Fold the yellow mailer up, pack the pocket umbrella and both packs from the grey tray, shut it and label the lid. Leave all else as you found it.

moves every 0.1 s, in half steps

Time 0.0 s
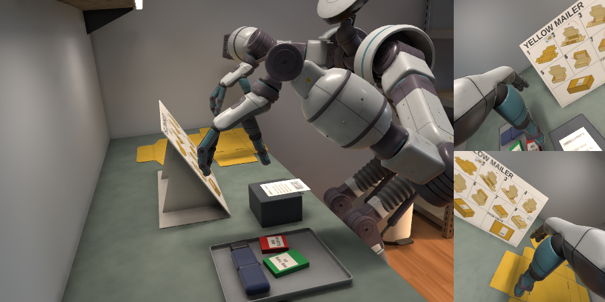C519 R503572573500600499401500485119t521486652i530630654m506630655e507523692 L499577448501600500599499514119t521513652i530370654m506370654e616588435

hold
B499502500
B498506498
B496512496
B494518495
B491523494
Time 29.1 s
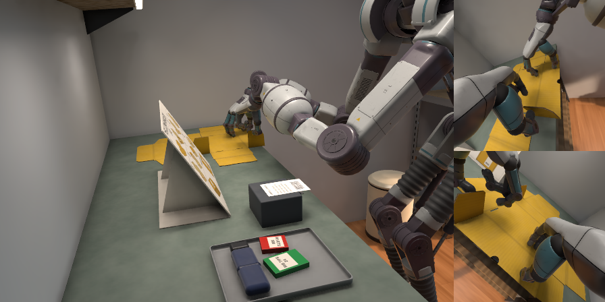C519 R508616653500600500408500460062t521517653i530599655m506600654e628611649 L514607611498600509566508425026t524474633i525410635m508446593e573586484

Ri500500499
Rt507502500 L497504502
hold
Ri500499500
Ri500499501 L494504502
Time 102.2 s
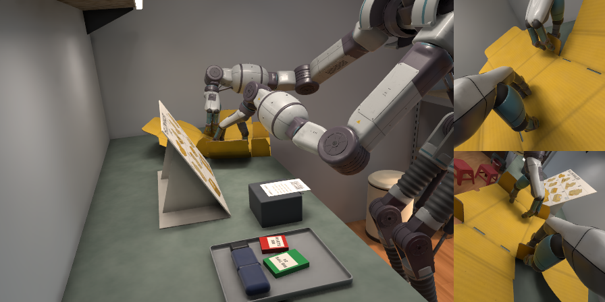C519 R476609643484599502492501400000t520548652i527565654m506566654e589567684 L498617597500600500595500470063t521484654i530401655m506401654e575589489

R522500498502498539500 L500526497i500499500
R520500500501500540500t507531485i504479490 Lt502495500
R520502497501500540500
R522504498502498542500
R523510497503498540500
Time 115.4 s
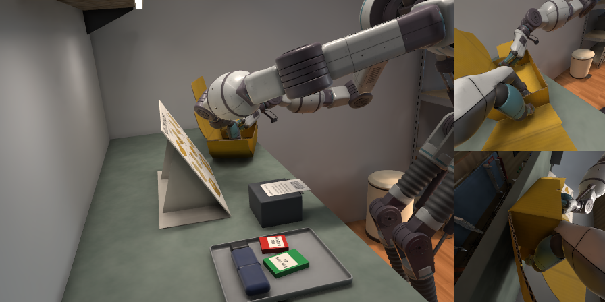C519 R493611643413545518480500402000t518549652i535565654m505566652e652588688 L502614581526596498490501401000t521452652i529435654m507434654e543529471

R504516499497496487500
R504512502497496482500
R503512500
R503514500499498493500
hold
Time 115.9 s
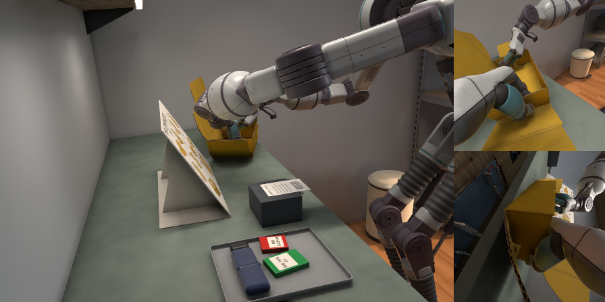C519 R494611643416551516481500402000t518549652i535565654m505566652e649586690 L502614582526596498490501401000t521452652i529435654m507434654e543529471

hold
hold
R504518499
R509520498
R510522497
R510524497500500497500
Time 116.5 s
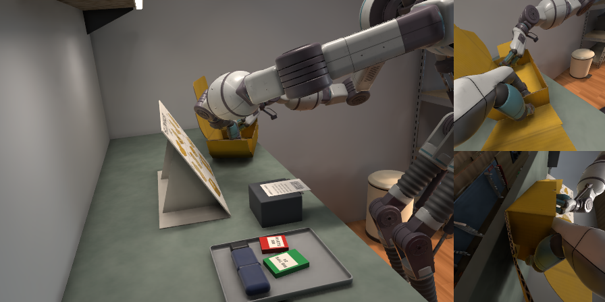C519 R494611643415551516482500402000t518548652i535565654m505566652e650586690 L502614582526596498490501401000t521452652i529435654m507434654e543529471

R509524498501500502500
R509522498503498508500
R506520498503498510500
R506520498503500510500e520510490
R506522498503500510500e519510488
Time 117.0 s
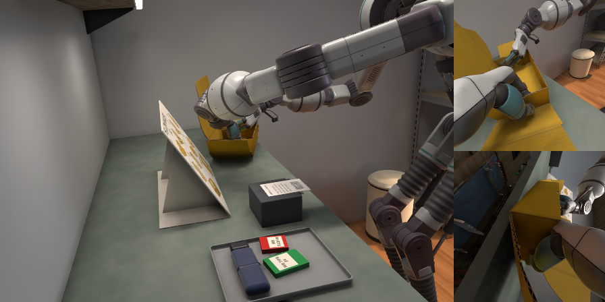C519 R495611643413546517480499402000t518548652i535565654m505566653e653587689 L502614581526596498490501401000t521452652i529435654m507434654e544529471

Re516506495
Lt506469486m500511494
hold
hold
R497520492501492504500 L503508498498494501500
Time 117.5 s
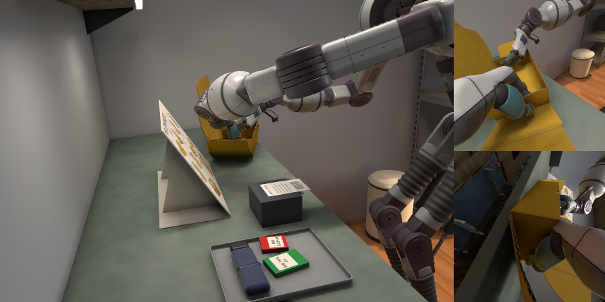C519 R495612643413546517480500402000t518548652i535565654m505566653e653587689 L502614581526596498490501400000t521452652i529435654m506434654e543529470

R487520490502486499500 L508508494498490501500e504488479
R475518484500480497500 L515508491500484500500e507482464
R467518480499478493500 L519508488500478500500e510484457
R462516477500476487500 L520510487500476500500e512484453
R460516475502474486500 L520508487500476500500
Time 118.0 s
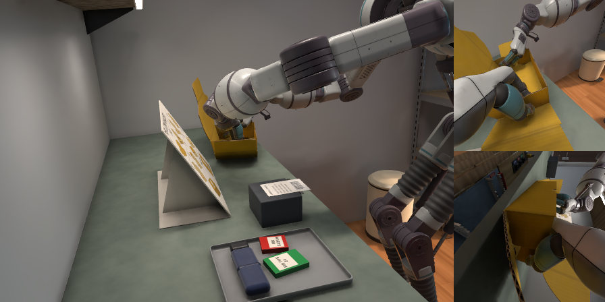C519 R489611638414551503497500400000t518548652i535565654m505565652e642581694 L506614579526597502506500400000t521452652i529435654m506434654e545525463

R460518475501472489500 L523508490500476500500
R462520474501472494500 L523508490500474500500
R465520471502472496500 L523508490500476500500m501510495
R468520472502474496500 L521508491500476500500
R468520472502474496500 L522510493500476500500e501460482
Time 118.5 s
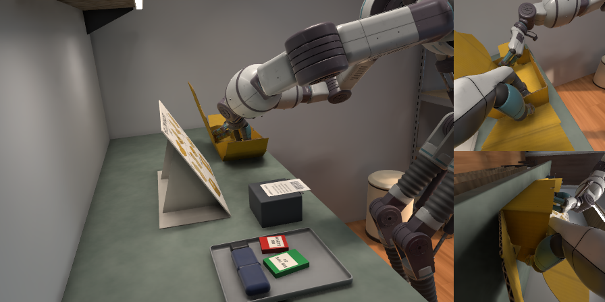C519 R481611632417553485518500402000t518548652i535565654m505565653e628582691 L512614577525597508528500404000t522452652i529435654m506435654e547519454

R471520472500474497500 L521510494500476500500e499452488
R475520474500478497500 L519510495500482500500e496456495
R480520480502484499500 L513510497499486498500e495466504
R487520487503490498500
hold
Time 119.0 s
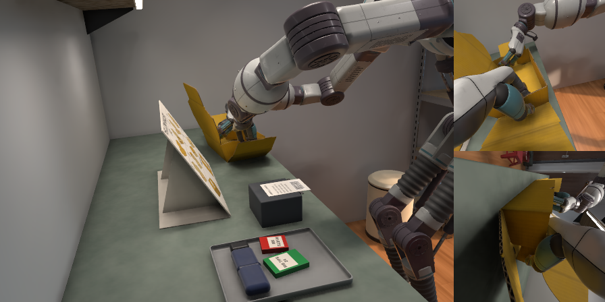C519 R477611627420553474531500405000t518548652i535565654m505565653e618583687 L515614577524597511540500408000t522452652i529435654m506435654e546509453

hold
hold
R500522500
R504524502
R505526504502498499500
R507526502
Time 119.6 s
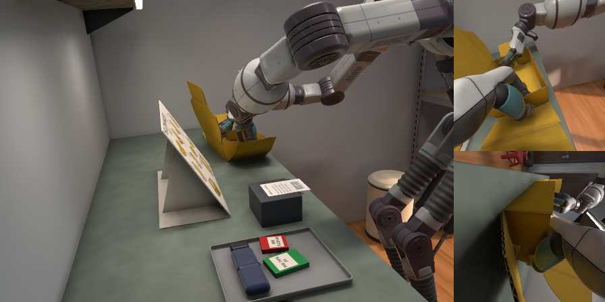C519 R478611627420553473531500405000t517548652i535565654m505565652e619583687 L515614577524597511540500408000t522452652i529435654m506435654e546509453

R507526502
R510526503502498499500
R508526501498498504500
R507524499497498510500
R504522499497500512500 L502508499
